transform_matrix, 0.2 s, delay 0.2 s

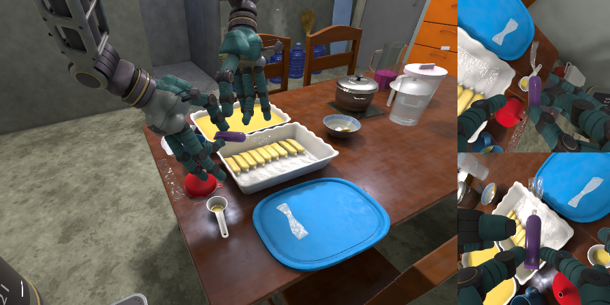R 686 205 234, 73 -3 -68, -54 -63 -55, 20, tips 0 -28 232, 37 123 233, 0 21 235, -37 123 233. L 752 214 284, -34 -53 -78, -68 -43 59, 97, tips 0 65 232, 37 -162 208, 0 -61 234, -37 -162 208. Camera 462 -353 619, 33 73 -60, 90 -43 -3
right matrix: 0.418 -0.542 0.729 0.686 -0.772 -0.634 -0.029 0.205 0.478 -0.551 -0.684 0.234; gripper: 0.020; thumb: 0.000 -0.028 0.232; index: 0.037 0.123 0.233; middle: 0.000 0.021 0.235; ring: -0.037 0.123 0.233
left matrix: 0.646 -0.684 -0.339 0.752 -0.732 -0.431 -0.527 0.214 0.214 0.588 -0.780 0.284; gripper: 0.097; thumb: 0.000 0.065 0.232; index: 0.037 -0.162 0.208; middle: 0.000 -0.061 0.234; ring: -0.037 -0.162 0.208

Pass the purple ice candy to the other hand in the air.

right matrix: 0.418 -0.542 0.729 0.685 -0.772 -0.635 -0.029 0.205 0.478 -0.551 -0.684 0.234; gripper: 0.005; thumb: 0.000 -0.020 0.229; index: 0.037 0.124 0.233; middle: 0.000 0.007 0.229
left matrix: 0.646 -0.684 -0.340 0.736 -0.733 -0.431 -0.527 0.188 0.214 0.589 -0.779 0.244; gripper: 0.062; thumb: 0.000 0.045 0.232; index: 0.037 -0.165 0.207; middle: 0.000 -0.041 0.234; ring: -0.037 -0.165 0.207
